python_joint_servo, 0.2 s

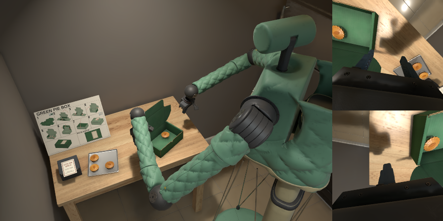R joints 47 54 -78 116 41 -75 75, 644 -253 130, 26 -4 -96, 16 99 0, 0. L joints 31 27 -43 100 41 -104 35, 728 136 158, 0 -1 -100, 17 99 -1, 74. Torso joints 931. Base. Camera -87 1062 1466, 42 -62 -66, -85 -53 -3
right.servo_j([0.813, 0.943, -1.368, 2.021, 0.723, -1.307, 1.306])
right.gripper.move(0.000)
left.servo_j([0.550, 0.469, -0.749, 1.746, 0.722, -1.814, 0.608])
left.gripper.move(0.074)
torso.move(0.931)
base.move(0.000, 0.000, 0.000)

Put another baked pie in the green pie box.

left.servo_j([0.574, 0.502, -0.724, 1.666, 0.745, -1.772, 0.526])
